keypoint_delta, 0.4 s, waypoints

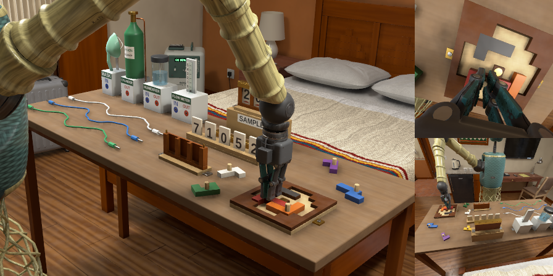R 176 615 1240, 0 100 1, 73 0 -68, 8. Camera 665, 1 36 93, 100 -1 0

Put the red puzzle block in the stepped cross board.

R501502500478499519520499480
